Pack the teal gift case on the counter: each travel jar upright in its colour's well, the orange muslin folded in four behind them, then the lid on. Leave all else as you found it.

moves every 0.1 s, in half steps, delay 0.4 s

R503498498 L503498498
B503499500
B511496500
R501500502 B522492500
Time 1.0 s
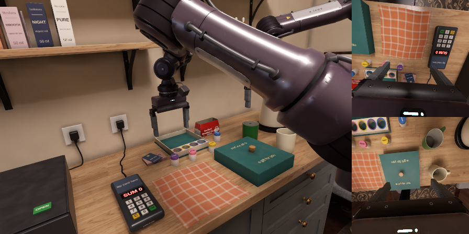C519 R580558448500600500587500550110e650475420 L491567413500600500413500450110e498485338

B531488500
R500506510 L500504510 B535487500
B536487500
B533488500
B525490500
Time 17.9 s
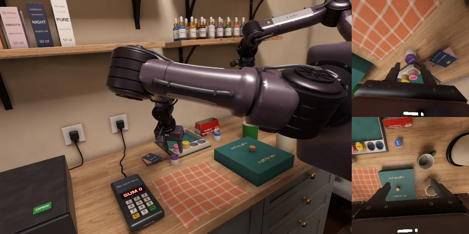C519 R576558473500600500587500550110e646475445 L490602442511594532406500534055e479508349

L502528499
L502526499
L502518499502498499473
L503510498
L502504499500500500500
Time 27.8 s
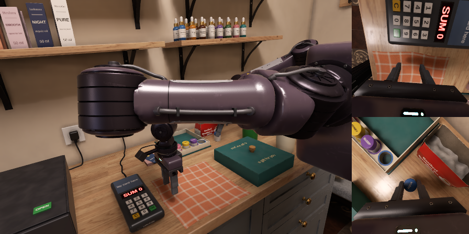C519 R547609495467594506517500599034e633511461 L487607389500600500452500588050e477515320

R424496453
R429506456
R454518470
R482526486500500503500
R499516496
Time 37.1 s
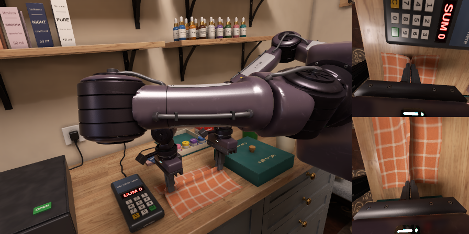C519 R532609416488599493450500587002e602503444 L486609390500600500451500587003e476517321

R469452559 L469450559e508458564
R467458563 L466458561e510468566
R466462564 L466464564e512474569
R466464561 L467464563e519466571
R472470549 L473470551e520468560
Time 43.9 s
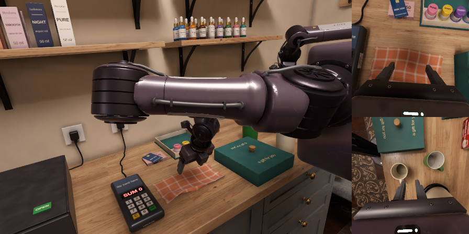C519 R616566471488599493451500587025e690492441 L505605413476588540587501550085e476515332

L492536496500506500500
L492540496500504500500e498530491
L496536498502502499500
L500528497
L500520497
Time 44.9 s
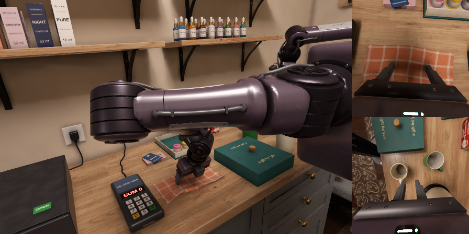C519 R616566471488599493451500587025e690492441 L502617413478588542589500547085e475522329

L501510494496502498490
L501510494496500498490
hold
L501510494499500498490
L501510494499500498490
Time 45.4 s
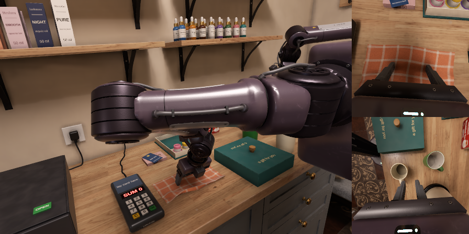C519 R616566471488599493451500587025e690492442 L502617413478588542589500546085e475522329

L501510494499500498490
hold
L501510494499500498490
L501510494499500498490
L501510494498500497490
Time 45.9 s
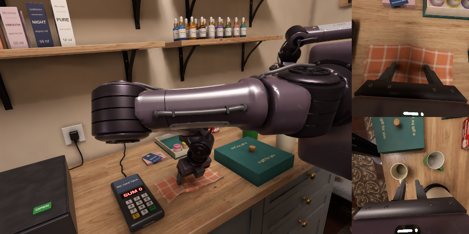C519 R616566471488599493451500587025e690492442 L502617413478588542589500546075e475522329

L502510496496500498490
L502510496497500500490
L501510494499500498490
L501510494499500498490
L501510494499500498490
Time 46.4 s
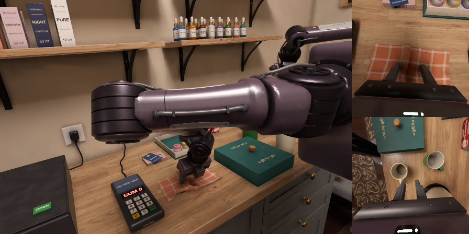C519 R616566471488599493451500587025e690492442 L502617413479588542589500546056e475522329

L502510496499500498490
L501510494499500498490
L501510494497500500490
L501510494497500500490
L500510497499500498490
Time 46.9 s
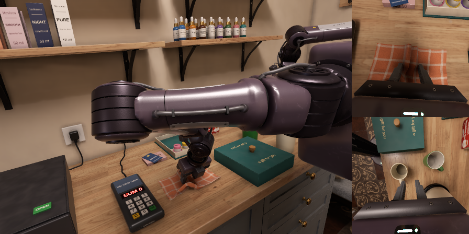C519 R616566471488599493451500587025e690492442 L502617413479588542589500546042e475522329

L499510496499500498490
L499510496499500498492
L499510496497500500493
hold
hold
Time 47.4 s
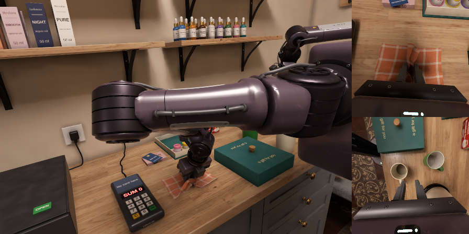C519 R616566471488599493451500587025e690492442 L503617413478588542589500546017e475522329

hold
hold
L497496500
L494482505
L491464512
L493456510
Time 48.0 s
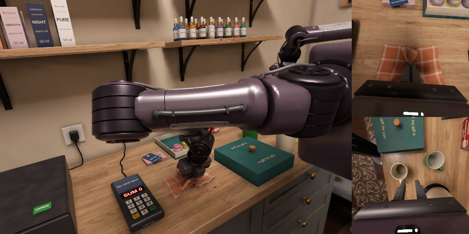C519 R616566471488599493451500587025e690492442 L503617413478588541589500546004e475522330

L494456512
L496466508
L498480504
hold
L500498500
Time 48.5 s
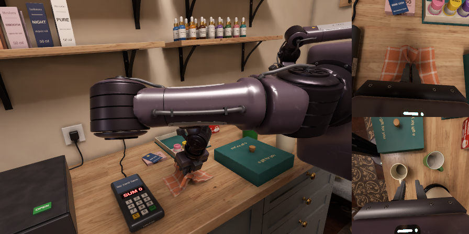C519 R616566472488599493451500587025e690492441 L501611415479589541589500546004e475520329

hold
L500496500
L498482504
L494462512e502478506
L487436520
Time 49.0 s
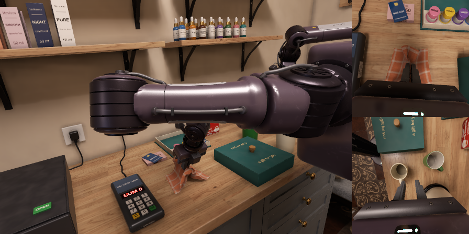C519 R616566472488599493451500587025e690492441 L500606416479589541589500546004e475518330

L483416528
L484408535
L484410542
L493428560
L502448579500498500500e515462579
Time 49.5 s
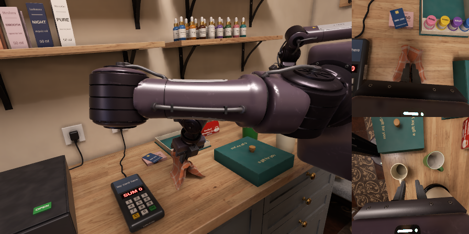C519 R616566471488599493451500587025e690492441 L498598419479589541589500546004e476515330

L512472592e521466594
L519488598
L524498597501498502500
L523500596
L521498597503498500500
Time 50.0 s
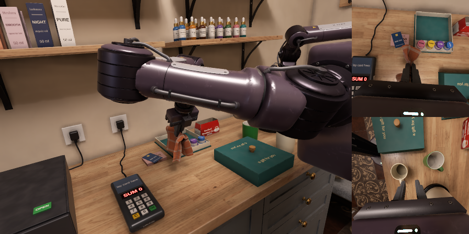C519 R616566471488599493451500587025e690492441 L495577435479589540588500547004e478505341

L521498597
L521498597503498500500
L521500597
L520498595
L519500594501498502500
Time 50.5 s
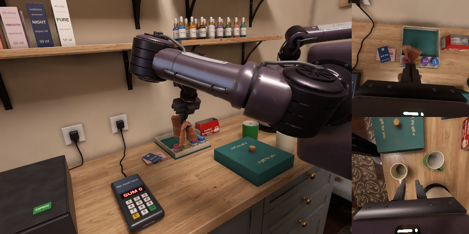C519 R616566472488599493451500587025e690492441 L501576463478589540588500548004e488502368

L518510589
L516522581
L510536560503498500500
L506550541
L502558526
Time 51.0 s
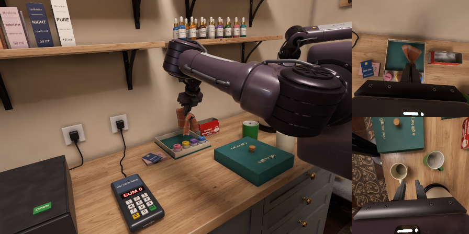C519 R616566472488599493451500587025e690492441 L507576490477589540587500550004e506505390

L499556516e574562524
R499498496 L486546498e529542508
L469536483e478516494
L454532470502500499500e443504485
L452528464502500496500
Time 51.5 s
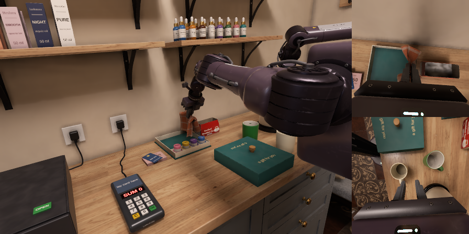C519 R616566472488599493451500587025e690492441 L511588507477588540586500551004e529518404

L451528462506500491500
L453528465509500486500
L455530467511500482500
L456530468513500480500
L457530470513500478500
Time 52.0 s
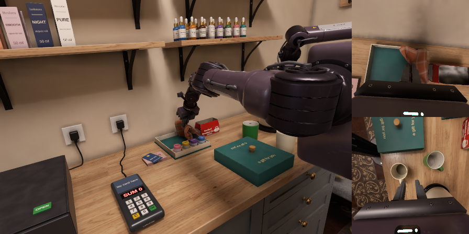C519 R616566471488599493451500587025e690492441 L502599504477588541586498551004e522522402

L459528473515502473500
L466526475517502472500
L470522477518500471500
L477516483515500476500
L485510487509500486521
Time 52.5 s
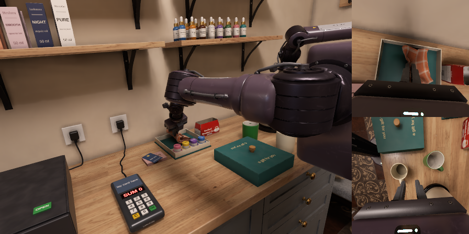C519 R616566472488599493451500587025e690492441 L490608497492586550584479550004e501526389

L495502494504500492500
L499498496
hold
L499494496
L490484490
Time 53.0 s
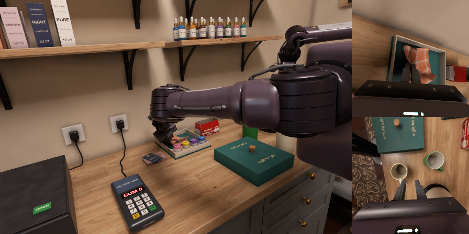C519 R616566471488599493451500587025e690492441 L482613492511578561577454545004e492533379

L481472485
L478450481
L484434482501502502500
L513432480496510505500
L543440477490520510500
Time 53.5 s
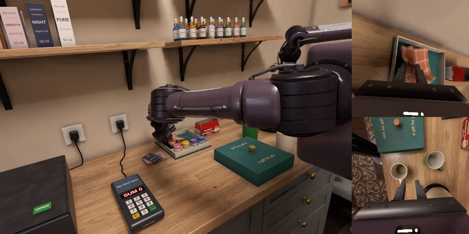C519 R616566472488599493451500587025e690492441 L481612492512578561576453545025e492533378

L562456476487528512500
L569472475485530514500
L569478475485530514500
L566478475487530512500
L553480477490524510500
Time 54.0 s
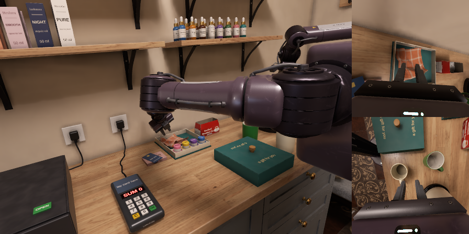C519 R616566471488599493451500587025e690492441 L482597487514580558581457540025e487523373

L535486483493516508500
L517494489495508504500
hold
hold
hold
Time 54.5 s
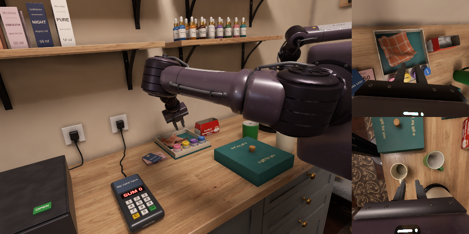C519 R616566472488599493451500587025e690492441 L499590481517588544594472520025e490513376

L516500488501502502525
L533500477502504503500
L555500463502504506500e491492484
L571502451500504507500e490486480
L577502446500506507500
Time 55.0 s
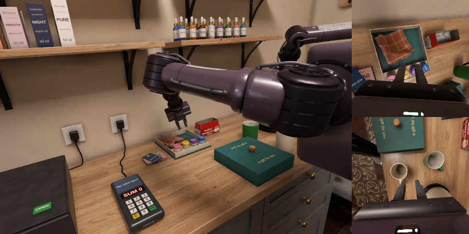C519 R616566472488599493451500587025e690492441 L501590480517590541595474518025e491512377

L580504447502506509500
L580504447502506509500
L580504447500506507500
L582502445499506508500
L582502445500506510500
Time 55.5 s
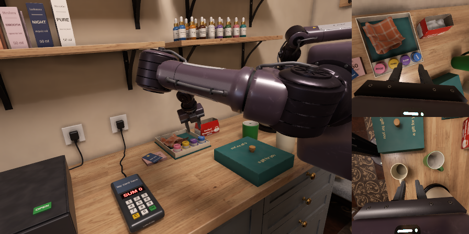C519 R616566471488599493451500587025e690492441 L517590470514590541597479513050e487510371

L582504445502506509500e519490525
L582504445500506507500e526484531
L580504447502506509500
L580504447502506509500
L580504447499506508500
